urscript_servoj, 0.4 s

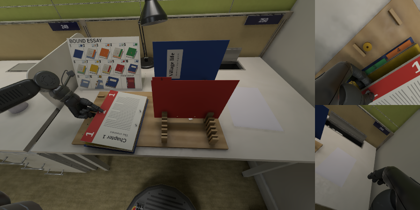R joints 36 105 18 98 105 -93 12, 369 -478 385, 0 0 -100, 100 0 0, 96, tips 15 -12 123, 21 106 124, 4 106 125, -13 107 122, -28 104 102. L joints 112 86 -110 98 118 -76 103, 423 374 69, 8 -91 -42, 8 -41 91, 0, tips 15 -41 124, 24 -55 126, 6 -56 126, -10 -43 56, -22 -41 51. Torso joints 172. Base. Head 13 40. Camera 163 19 497, 62 17 -76, 22 -98 -4
servoj([0.6217, 1.8297, 0.3126, 1.7101, 1.8371, -1.6307, 0.2160]) # right
rq_move(0) # right
set_thumb([0.015, -0.012, 0.123]) # right
set_index([0.021, 0.106, 0.124]) # right
set_middle([0.004, 0.106, 0.125]) # right
set_ring([-0.013, 0.107, 0.122]) # right
set_little([-0.028, 0.104, 0.102]) # right
servoj([1.9544, 1.4988, -1.9274, 1.7113, 2.0616, -1.3199, 1.7946]) # left
rq_move(255) # left
set_thumb([0.015, -0.041, 0.124]) # left
set_index([0.024, -0.055, 0.126]) # left
set_middle([0.006, -0.056, 0.126]) # left
set_ring([-0.010, -0.043, 0.056]) # left
set_little([-0.022, -0.041, 0.051]) # left
set_torso([0.172])
set_base([0.000, 0.000, 0.0000])
set_head([0.2224, 0.6935])

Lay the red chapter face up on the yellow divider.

servoj([0.6220, 1.8246, 0.3089, 1.7141, 1.8324, -1.6298, 0.2177]) # right
servoj([2.0087, 1.4885, -1.9816, 1.7284, 2.0099, -1.3193, 1.8324]) # left
rq_move(250) # left
set_thumb([0.015, -0.038, 0.124]) # left
set_index([0.024, -0.055, 0.125]) # left
set_middle([0.006, -0.057, 0.125]) # left
set_ring([-0.010, -0.043, 0.055]) # left
set_little([-0.021, -0.041, 0.051]) # left
set_torso([0.173])
set_base([0.000, 0.000, 0.0002])
set_head([0.2239, 0.6941])
